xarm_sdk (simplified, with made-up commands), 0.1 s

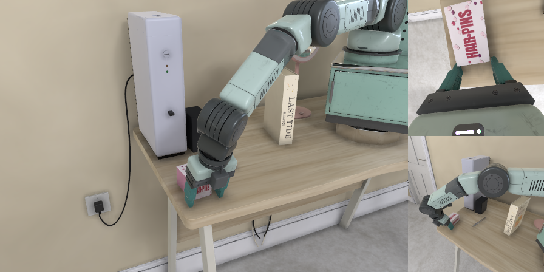R 578 -304 18, -20 -29 -93, -82 57 0, 67. Camera 1153 4 464, -80 -43 -42, -46 89 -2
arm.set_servo_cartesian([578.1, -304.0, 17.7, 180.0, -20.8, -124.7])
arm.set_gripper_position(606)

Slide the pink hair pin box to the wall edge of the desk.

arm.set_servo_cartesian([578.3, -303.9, 17.9, 180.0, -20.8, -124.7])
arm.set_gripper_position(601)
